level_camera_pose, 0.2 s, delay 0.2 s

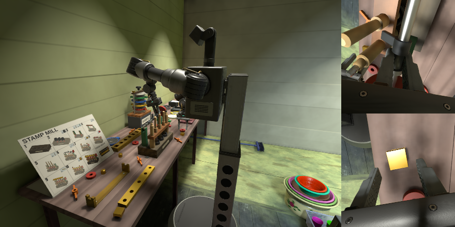R 107 525 1301, -4 98 -20, -98 0 21, 54. L -95 372 1203, 28 96 -2, -90 27 35, 13. Base. Camera 591, 0 29 96, 100 -1 0
R527631575496598480402500521054 L476593551528596498410527535013 B500500500

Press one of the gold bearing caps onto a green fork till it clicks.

R527634574495598480402500521054 L476595551528596500411526536000
